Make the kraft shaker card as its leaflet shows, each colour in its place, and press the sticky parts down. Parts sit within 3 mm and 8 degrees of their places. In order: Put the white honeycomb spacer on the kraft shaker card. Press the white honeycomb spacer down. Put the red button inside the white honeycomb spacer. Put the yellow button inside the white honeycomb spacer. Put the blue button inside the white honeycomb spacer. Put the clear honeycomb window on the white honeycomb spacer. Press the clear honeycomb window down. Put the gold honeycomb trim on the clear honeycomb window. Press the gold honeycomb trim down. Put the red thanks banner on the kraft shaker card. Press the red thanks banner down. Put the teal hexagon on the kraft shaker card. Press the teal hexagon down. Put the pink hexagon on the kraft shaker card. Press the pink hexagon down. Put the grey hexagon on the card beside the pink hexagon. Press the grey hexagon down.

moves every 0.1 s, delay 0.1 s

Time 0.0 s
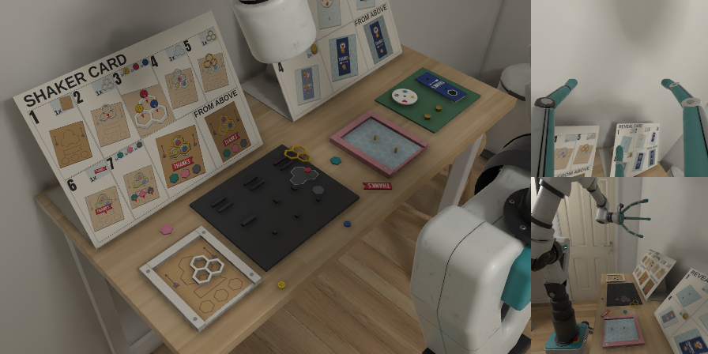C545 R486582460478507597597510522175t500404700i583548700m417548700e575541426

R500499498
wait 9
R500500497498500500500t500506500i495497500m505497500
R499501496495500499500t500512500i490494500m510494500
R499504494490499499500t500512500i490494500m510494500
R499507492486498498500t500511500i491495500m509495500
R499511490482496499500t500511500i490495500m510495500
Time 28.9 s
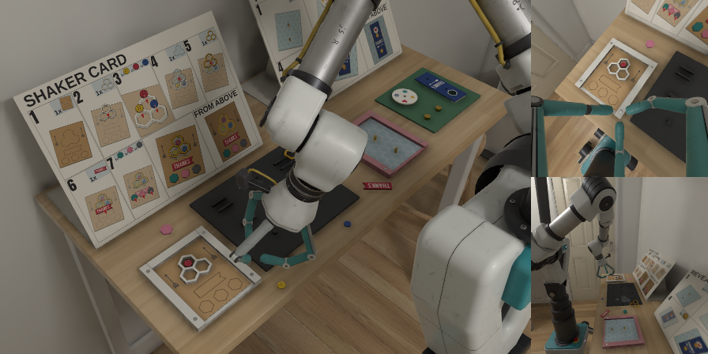C545 R494690390461592502560524576024t500482667i516509667m484509667e557565445

R529509490500493476500
R523509492500495476500
R517508493500496478500
R513508494500497483500
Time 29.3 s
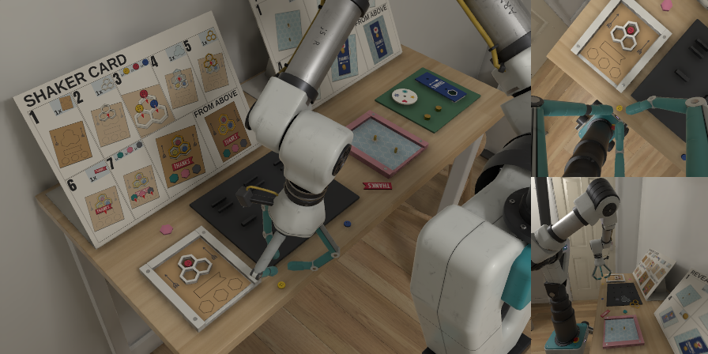C545 R505694388486599501558508581024t500482667i516509667m484509667e555569447

R510507495499498488500
R507505496499498493500
hold
hold
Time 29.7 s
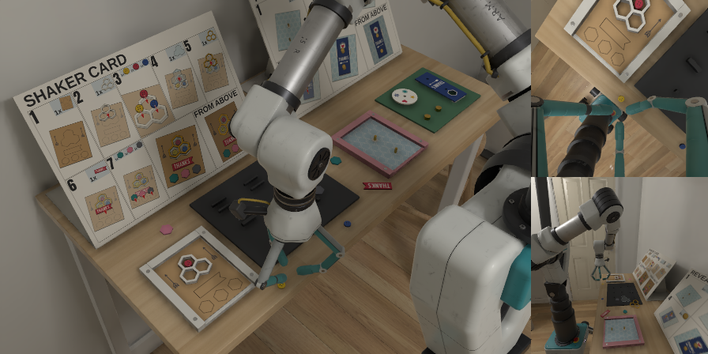C545 R510696386499600500556501583024t500482667i516509667m484509667e551575448

hold
R500499499
hold
R498502500
R494508501
R491516502
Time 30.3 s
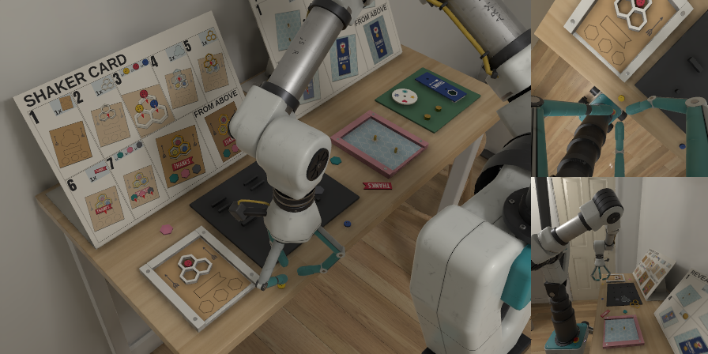C545 R509697386500600500556500583024t500482667i516509667m484509667e550575449

R490523503e487514497
R492524502
R496521501
R498516499
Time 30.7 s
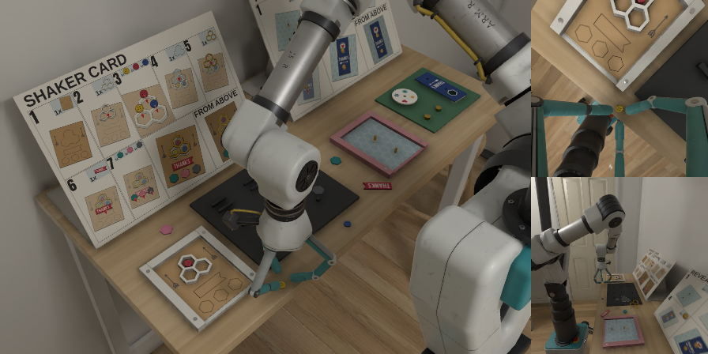C545 R507704387500600500556500583024t500482667i516509667m484509667e547579448

R499511499
R500506499
R500503499
hold
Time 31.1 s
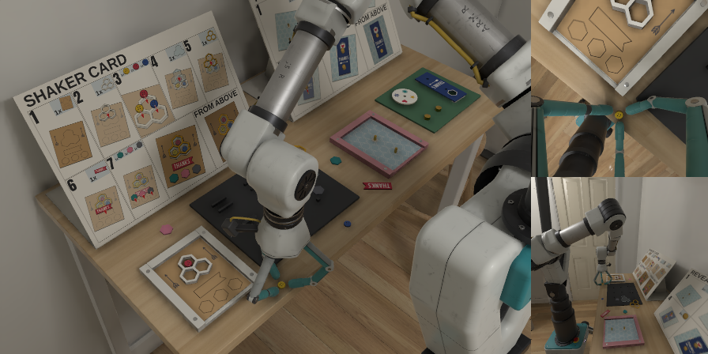C545 R506708388500600500556500583024t500482667i516509667m484509667e544581448

hold
Rt500502500i498499500m502498500
Rt500504500i496498500m504497500
Rt500504500i496498500
Rt500504501i496498500m504498500
